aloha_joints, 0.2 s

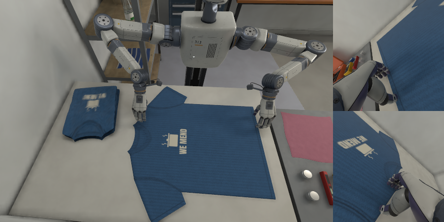R joints -30 110 14 130 54 -46 70, 463 -327 835, 0 0 -100, 100 0 0, 62, tips 14 9 125, 21 85 126, 4 85 125, -12 86 122, -26 84 111. L joints 72 79 -78 132 52 -67 60, 464 297 835, 0 0 -100, -100 0 0, 62, tips 15 -8 125, 21 -86 126, 4 -85 125, -12 -86 122, -27 -83 111. Torso joints 566. Base. Camera 950 -146 1641, -54 -6 -84, -8 100 -2
[1.258, 1.380, -1.366, 2.306, 0.909, -1.168, 1.049, 0.65, 0.015, -0.008, 0.125, 0.021, -0.086, 0.126, 0.004, -0.085, 0.125, -0.012, -0.086, 0.122, -0.027, -0.083, 0.111, -0.520, 1.913, 0.240, 2.275, 0.943, -0.797, 1.215, 0.64, 0.014, 0.009, 0.125, 0.021, 0.085, 0.126, 0.004, 0.085, 0.125, -0.012, 0.086, 0.122, -0.026, 0.084, 0.111, 0.566, 0.000, 0.000, 0.000]

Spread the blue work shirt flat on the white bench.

[1.241, 1.366, -1.375, 2.305, 0.880, -1.163, 1.068, 0.64, 0.015, -0.008, 0.125, 0.021, -0.085, 0.126, 0.004, -0.085, 0.125, -0.012, -0.086, 0.122, -0.027, -0.085, 0.111, -0.549, 1.912, 0.246, 2.270, 0.915, -0.788, 1.232, 0.64, 0.015, 0.009, 0.125, 0.021, 0.086, 0.126, 0.004, 0.085, 0.125, -0.012, 0.086, 0.122, -0.027, 0.086, 0.110, 0.566, 0.000, 0.000, 0.000]
